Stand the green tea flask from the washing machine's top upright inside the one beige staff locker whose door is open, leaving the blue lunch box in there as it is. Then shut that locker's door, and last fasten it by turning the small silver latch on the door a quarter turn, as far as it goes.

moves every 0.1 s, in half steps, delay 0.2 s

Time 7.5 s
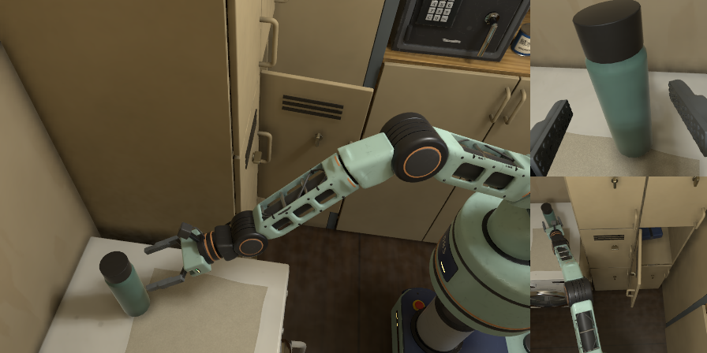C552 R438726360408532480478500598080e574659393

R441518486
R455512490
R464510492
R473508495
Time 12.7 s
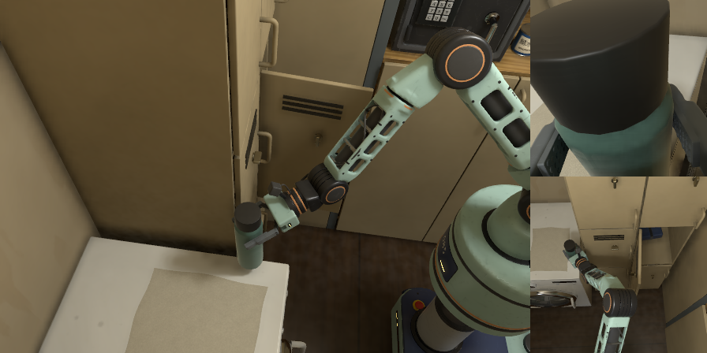C552 R492724384415533460457500590065e599632434

R639514571498490500500
R637516573498492500500
R637520575500492500500
R636520577500492500500
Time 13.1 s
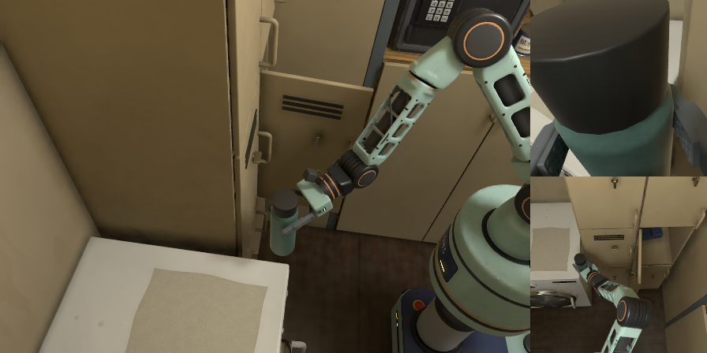C552 R513726394417532455452500588065e611628445

R636522579
R632522582500494500500
R632522582
R631522586500496502500
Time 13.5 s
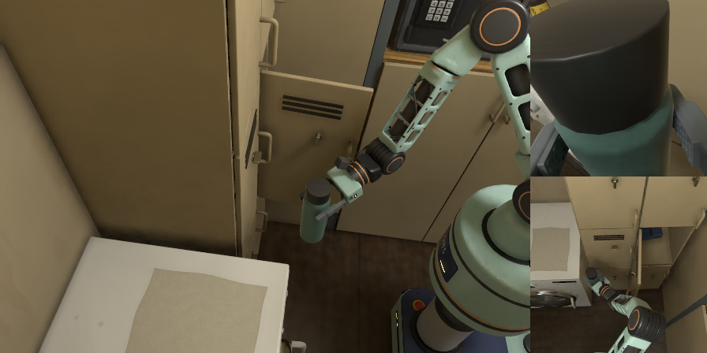C552 R533729406419533452449500586065e623626453

R631524586500496502500
R628524591
R621526598
R616526605
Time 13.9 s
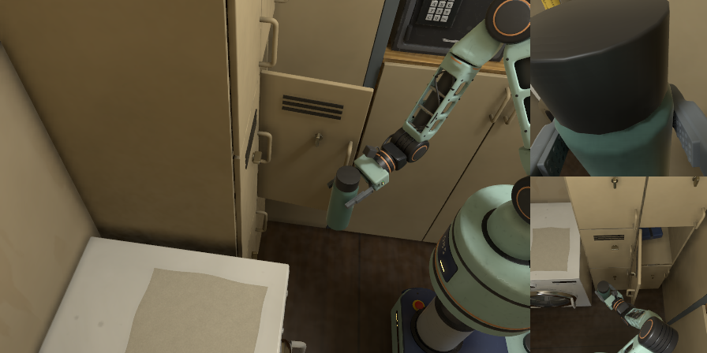C552 R553732418420532450447500585065e635625460

R609526613500502500500
R603528622500504500500
R582530630500506500500
R557532638500508500500
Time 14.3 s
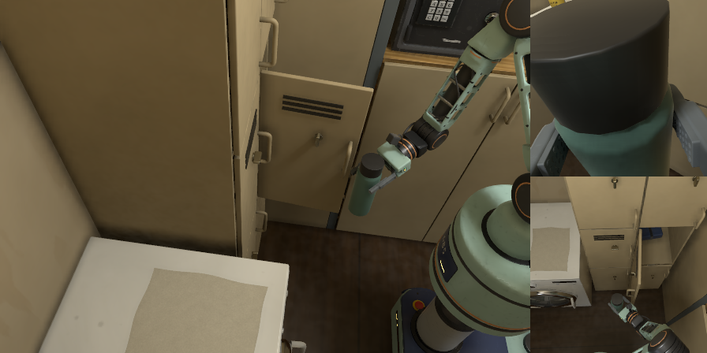C552 R571736434420532450447500585065e647626466

R522532644500510500500e530542543
R487530646500512500500
R450528639500512500500
R422526632500512500500
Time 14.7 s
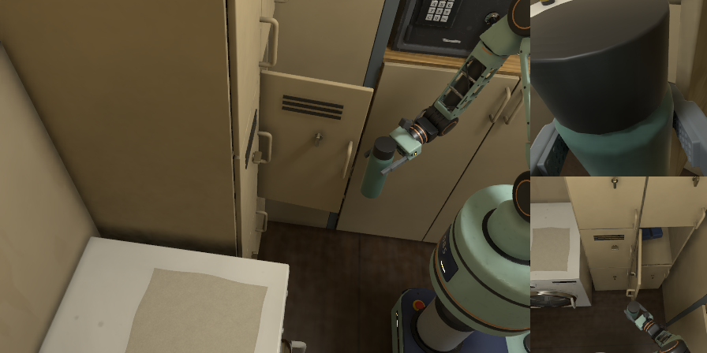C552 R582741454418532453450500587065e655631472

R401522619500512500500
R387520609500512500500
R377518597500512500500
R369518588500512500500e439560523
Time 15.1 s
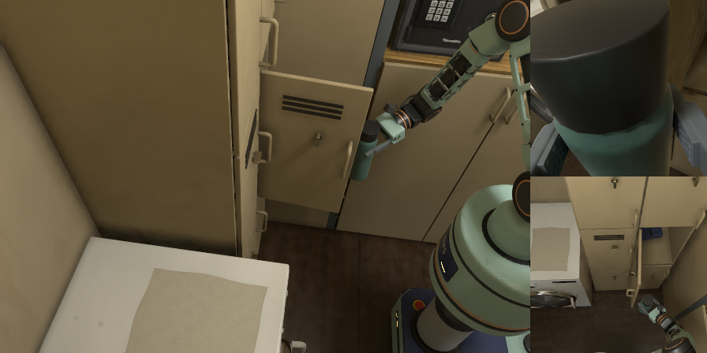C552 R572745474415532457455500589065e652639478

R364518579500512500500e436562519
R358516570500512500500e432564516
R354516560502512500500e426562509
R349516553502512500500e421564504
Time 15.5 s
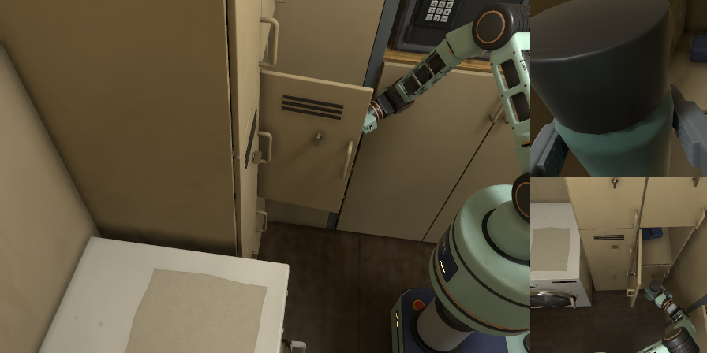C552 R553748488413532462460500592065e643647481

R347516543500512500500
R346520538500514500500
R345524532500514500500
R346530527500514500500
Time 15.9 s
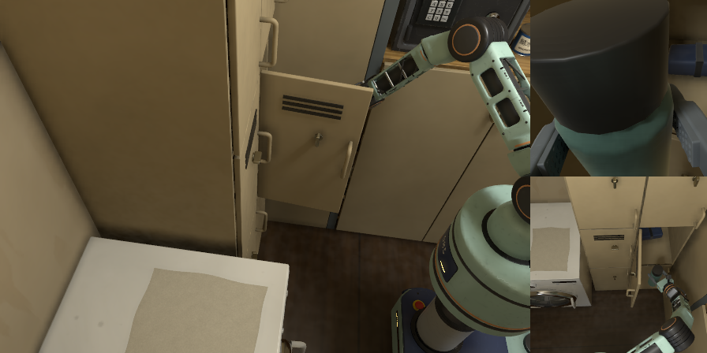C552 R531751497411532467465500594065e631657483

R350538525500514500500
R352548524500514500500
R362556525500514500500e419618478
R372564523500512500500e421626469
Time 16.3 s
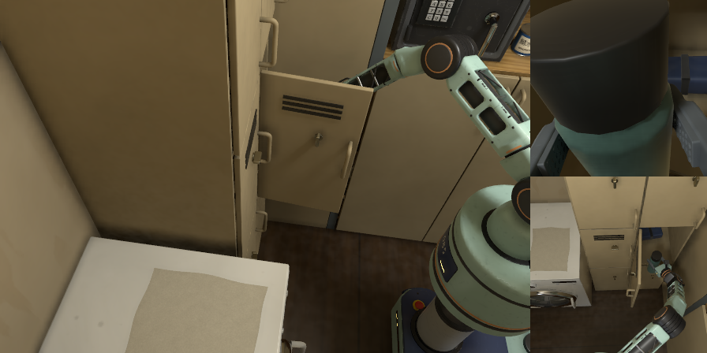C552 R508756502410532472471500596065e617669480

R394566521500512500500
R418566517500510502500
R443562512
R467558508
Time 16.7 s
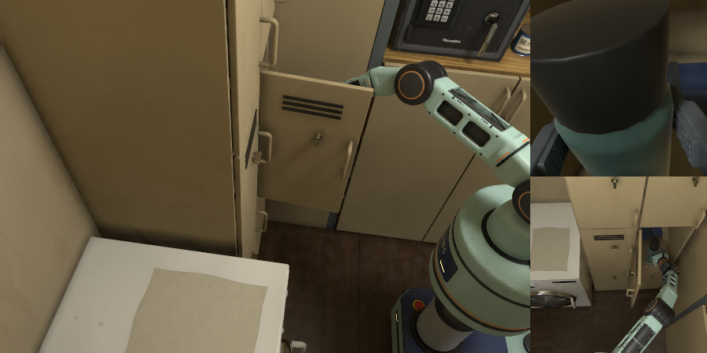C552 R488765505408533477476501597065e604688476

R484548503
R494540501
R498528500500502500500
hold
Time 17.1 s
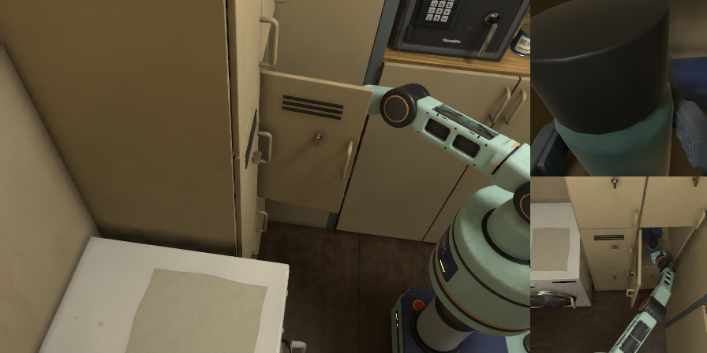C552 R480775507407532480479500598065e599703472

hold
hold
R500500500500500500515
hold
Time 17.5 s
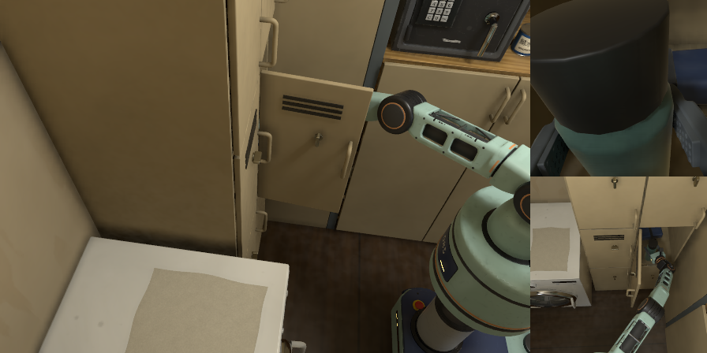C552 R480779507407532481480500598065e599707472

hold
hold
hold
R516496501
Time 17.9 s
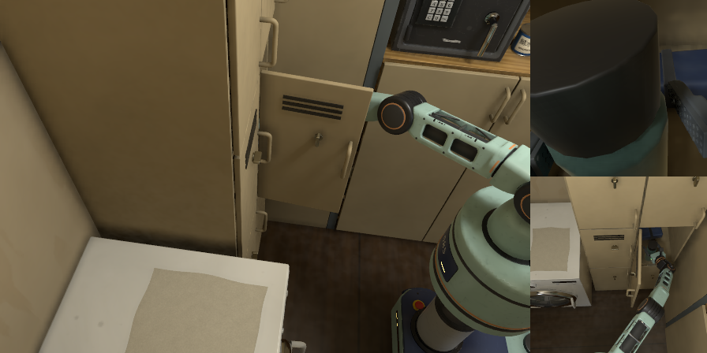C552 R480779507407532481480500598080e599707471

R537492504502500498500
R566482507501502496500
R592474502501504492500e557392547
R613466494498508488500e576368549
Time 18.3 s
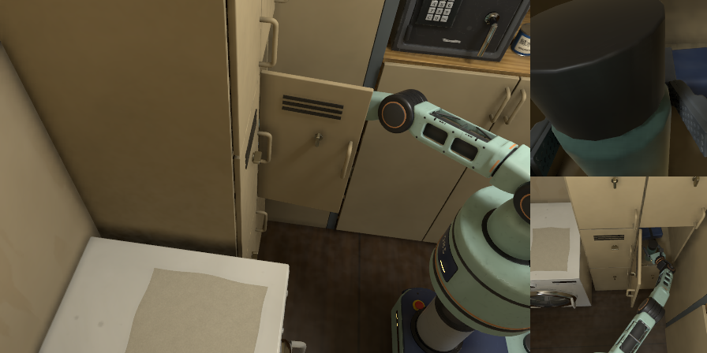C552 R482779507407532481480500598080e600705473

R629460483497512482500e585350542
R639454471498512478500e586340527
R644452462497514474490e585338511
R645452456497514472500
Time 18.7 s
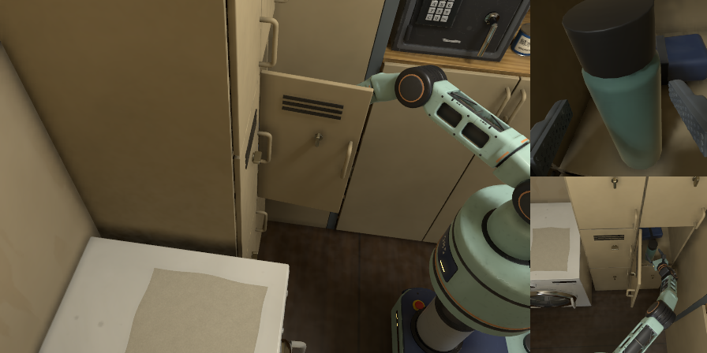C552 R497775507408537484484502599080e609687480

R644454452497514470468
R643454450497514470500
R643454448497512470460
R642454444497512472461
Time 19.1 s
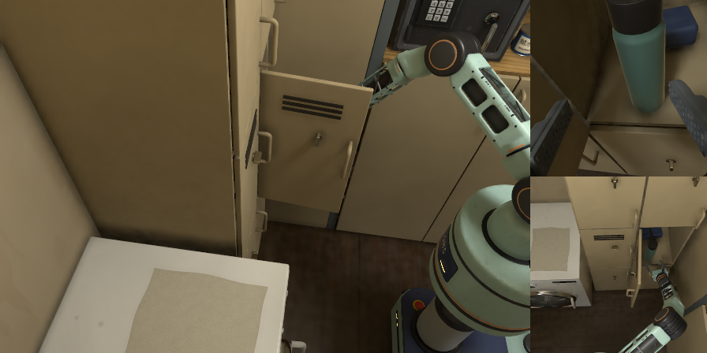C552 R518767502413549491492504600080e622663481

R642454440497512472481
R639454437497512472500
R639452435497514470500
R636450431497514470500
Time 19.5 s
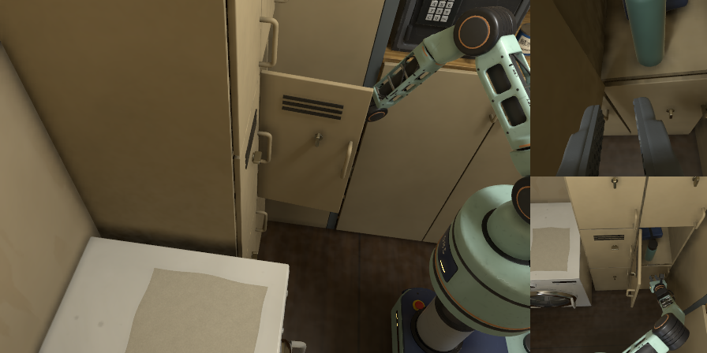C552 R540760494421561496500506600022e631643474

R631448426496514468500
R621444415496514468500
R609440407498516468500
R585436394499516470500
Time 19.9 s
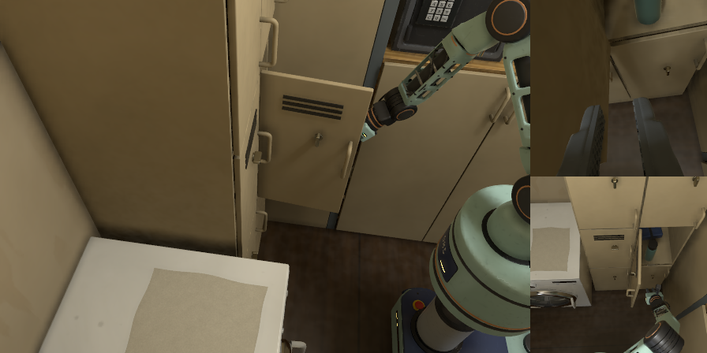C552 R560753484431572501508507599022e639625461

R556432382501518471500
R521426378502520475500
R489420382505522481500
R458414400506524489500e537454390
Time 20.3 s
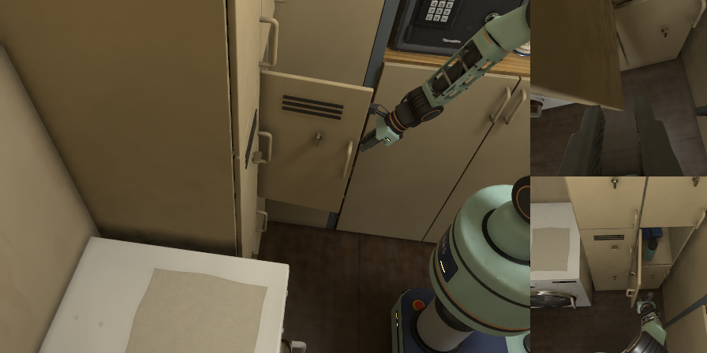C552 R575743469443582505518506598022e646610442

R432408425511524496500e535470421
R421410455513522502500e525482449
R422420481513520506500e510490464
R442442494509514505500
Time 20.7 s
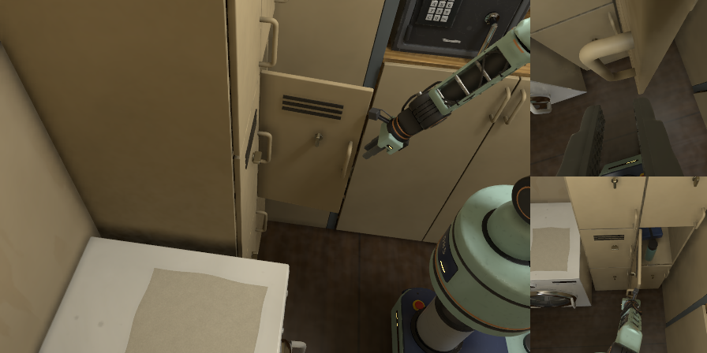C552 R571731452451586514530501596022e651602423

R465466500507508503500
hold
hold
R498496500500500502500
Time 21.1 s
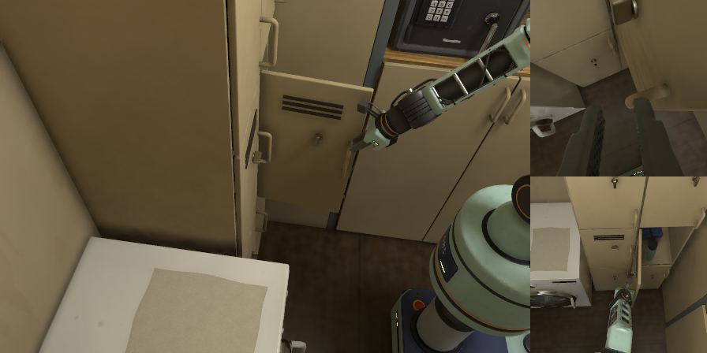C552 R561721450451584524538496592022e652600419

R500498502
hold
hold
R503498516500500502500
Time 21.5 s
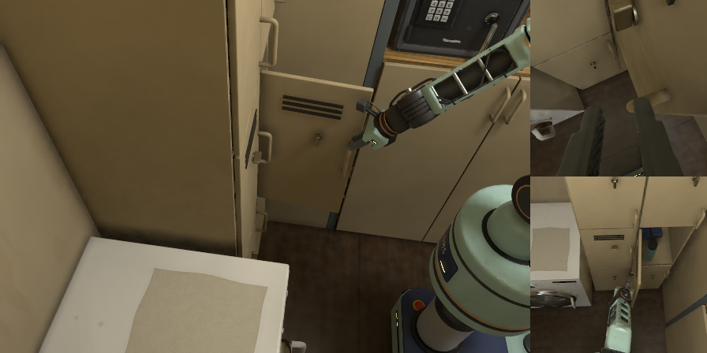C552 R560720450451583525538496592022e652600418

R506498533501498504500
R509496551
R509496563499498506500
R508496578499496508500
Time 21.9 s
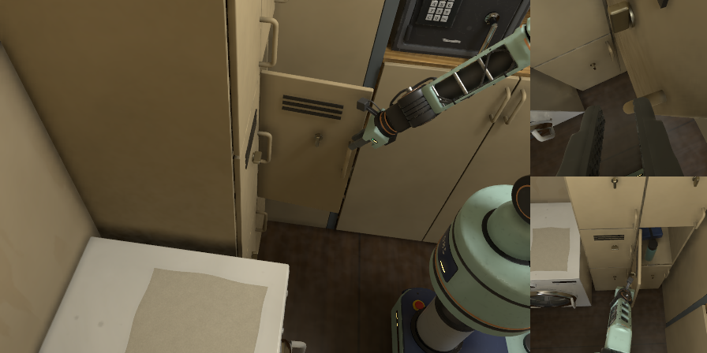C552 R561720452450583525538496592022e652600418

R504494593500496510500
R496494613500494514500
R489492630501494516500
R476490640502492520500
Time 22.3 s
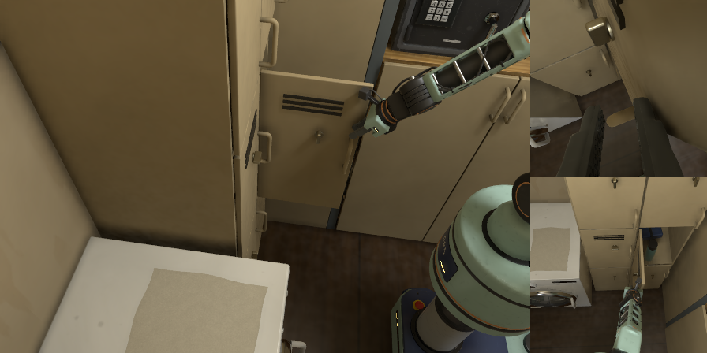C552 R562719462447581523537497593022e654602425

R465490644502492522500
R451488645502492524500
R435488639503492526500
R422488634503492528500e536620648
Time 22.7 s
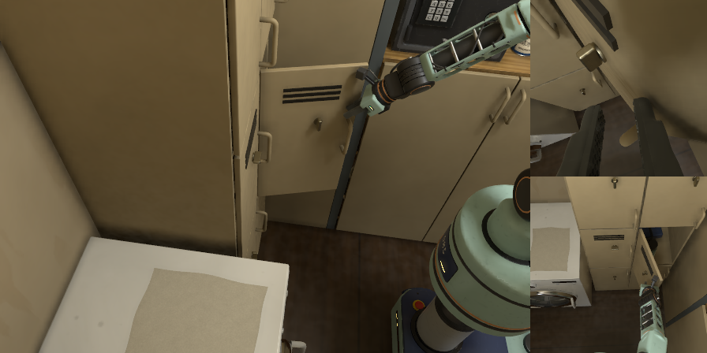C552 R559718483439576521533500594022e661609445

R411486626503492530500e520628637
R396486614504492532500e502632624
R384486602506492533500e483638611
R376488589506492535500e462636594
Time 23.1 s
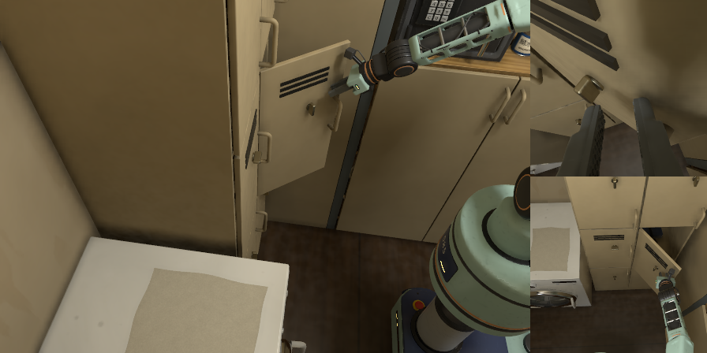C552 R548717503428567519529503596022e668627469

R369488574507492537500e447634579
R374488555506492535500e438618560
R381488541506492533500e433602544
R397490526505492530500e434578528
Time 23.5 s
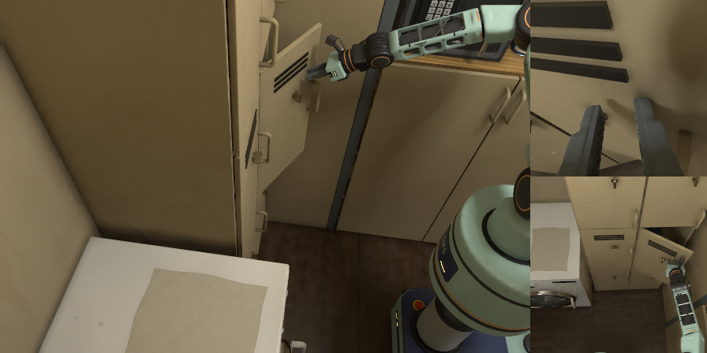C552 R530715518417552517524506597022e666649486

R411490516505494528500e438560517
R424490507504496522500e445544508
R438492503504498520500e450534505
R447492499503498516500e458524501
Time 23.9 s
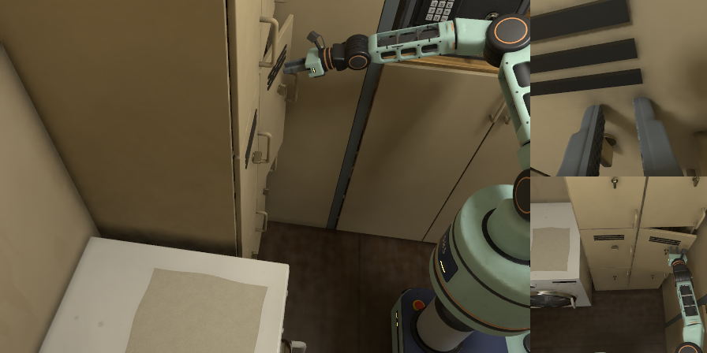C552 R513714524409538515519507598022e656664492

R461496497502498514500e463508496
R484500493504498509500e474480488
R508508490504498509500e487460484
R529522483507498517500e497458484
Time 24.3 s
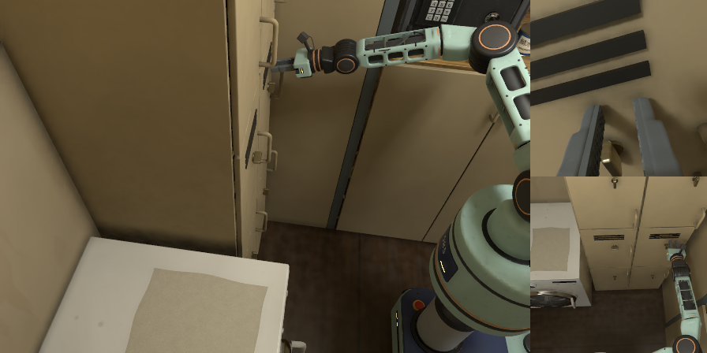C552 R505713524405529514517507598022e650669493

R541540477508496525500e507482495
R544554472512498530500e512516508
R538560473512498534500e513548518
R526556477512500530500e508562521
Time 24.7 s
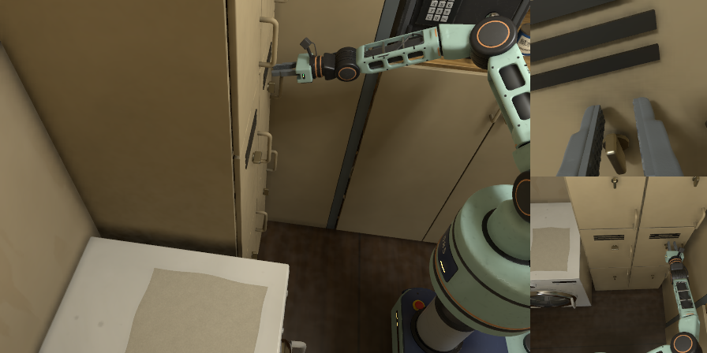C552 R507715522403521513515505599022e648664491

R515548481510500525500
R506530487507500517500
hold
hold
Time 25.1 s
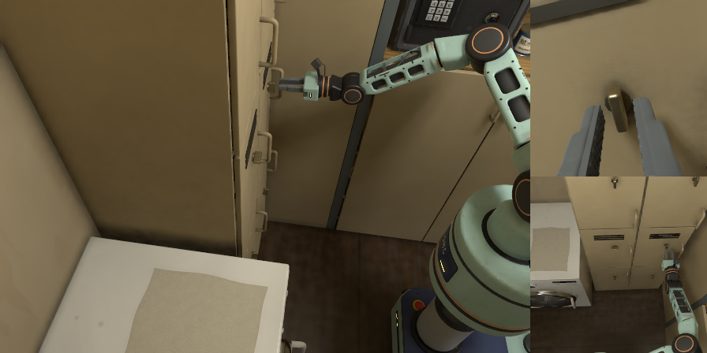C552 R511724518401505513514501599022e650671493

hold
hold
hold
hold
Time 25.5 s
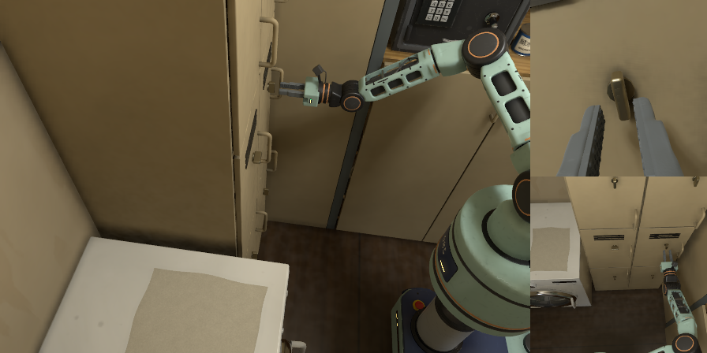C552 R512726517401500513513500599022e649675494

R500500500
hold
hold
R482500503
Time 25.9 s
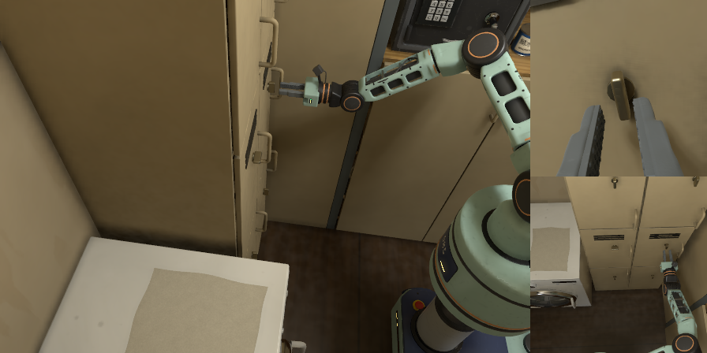C552 R512726517401500513513500599022e649675494

R467500506
R454500506
R454500506
R468498506
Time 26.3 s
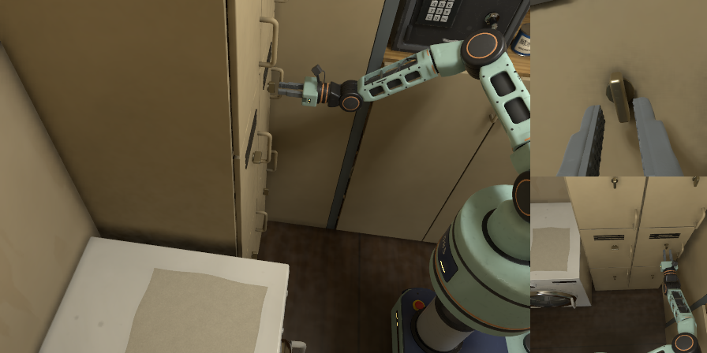C552 R510726518401500513513500599022e648675494

hold
hold
R500498500500500500478
hold
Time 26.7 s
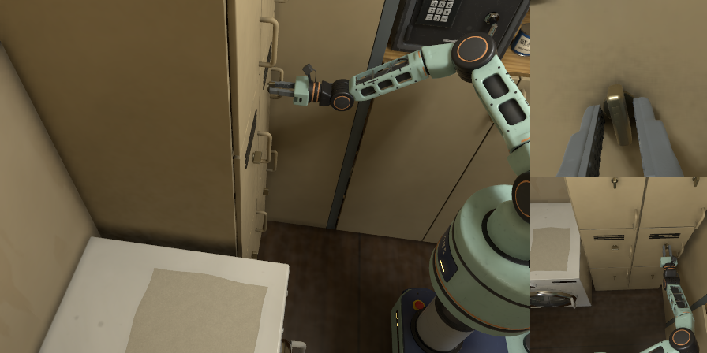C552 R504726518401500513513500599022e643677493

hold
hold
hold
hold
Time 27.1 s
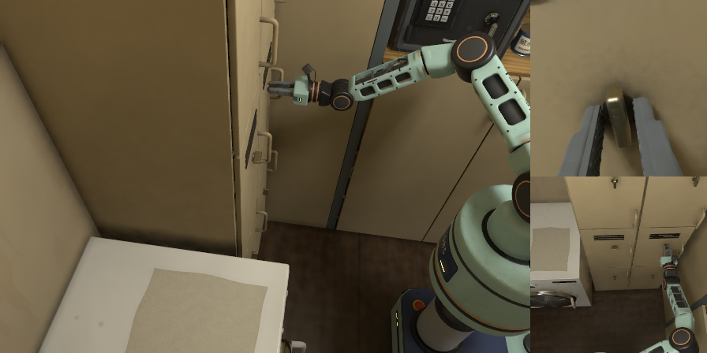C552 R504726519401500513513500599016e643677493

R500500498504500499500
R500500498528500497500
R500500498559500491500
R500500498597500487500e470460481
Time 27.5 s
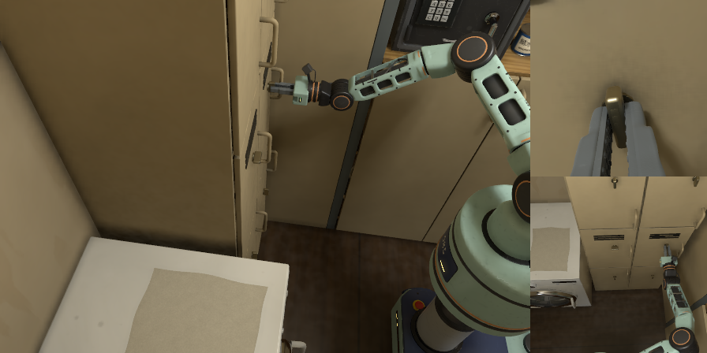C552 R504726519401500514514500599010e643677493

R500500498625500482500
R500500498642500479500e456450471
R500500498650500477500
R500500498650500477500
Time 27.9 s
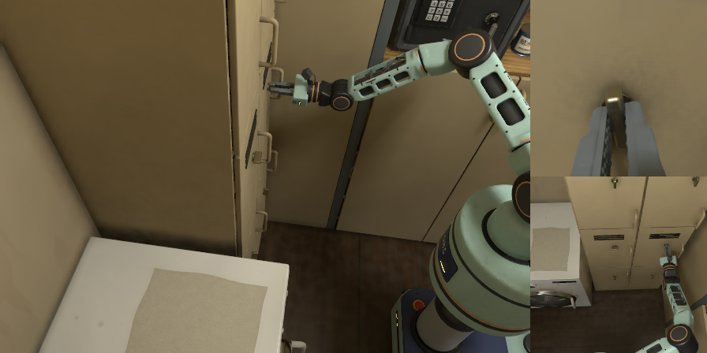C552 R504726519401500514513461591010e639673491

R500500500642500479500e456458467
R500498500621500483500
R500498500595500487500
R500498500561500491500
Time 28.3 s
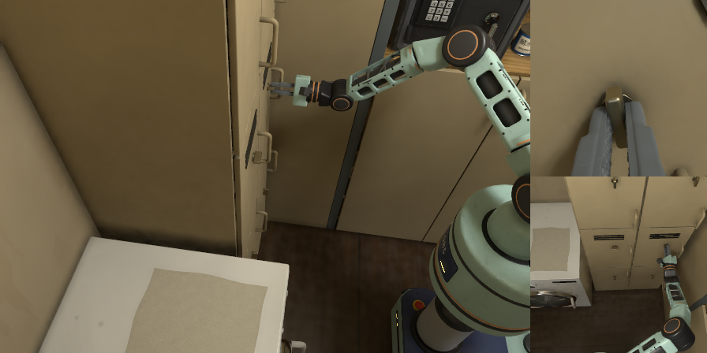C552 R504726518401500513505407537010e632665486

hold
hold
hold
hold
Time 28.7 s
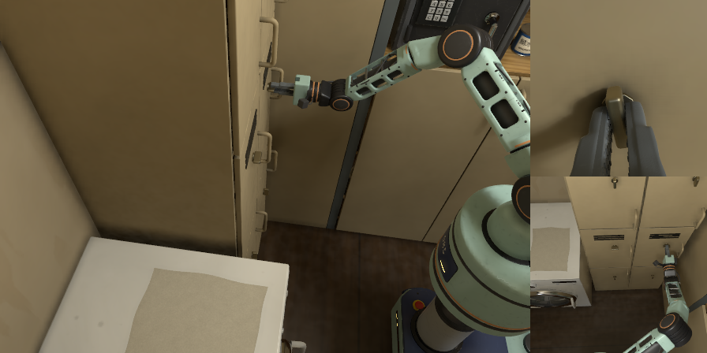C552 R504727518401500513500400498010e628663484

hold
R500498500504500499512
hold
hold
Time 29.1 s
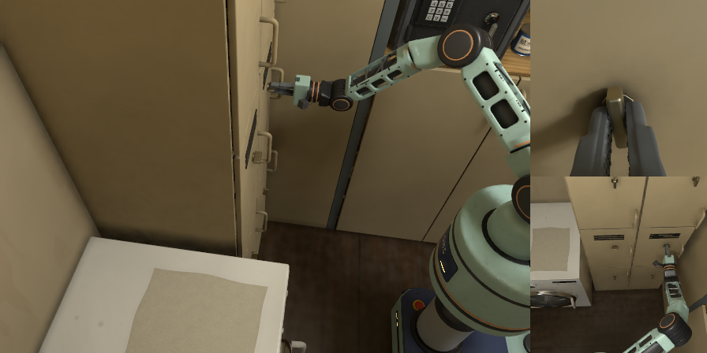C552 R504727518401500513499400496010e628662483

hold
R514500498
R538500495
R571500489500500500540
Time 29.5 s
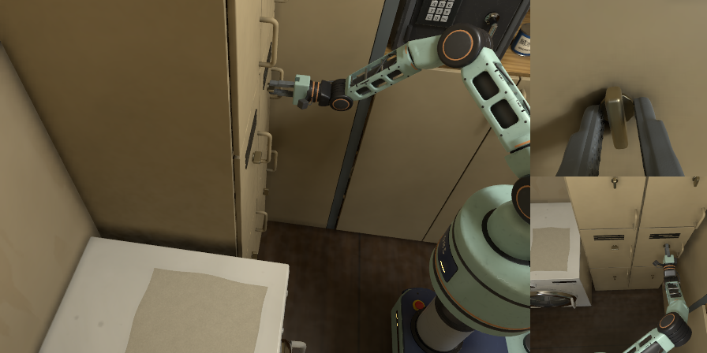C552 R504726518401500513499400495022e628662483

R603500486500500500540
R615498484500500500540e572456507
R611498484500500500520
R585498487
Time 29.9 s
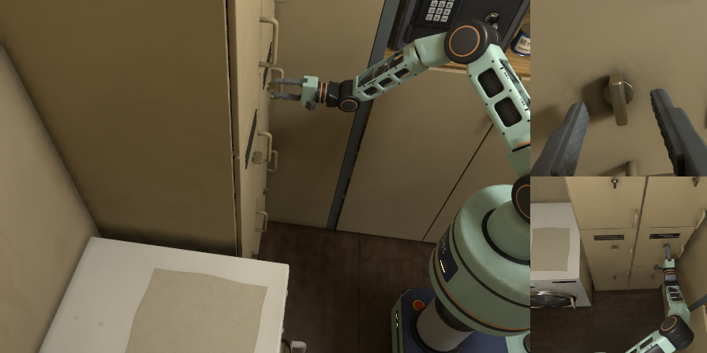C552 R512727517401500514499400495060e632658484

R551500491
hold
hold
hold
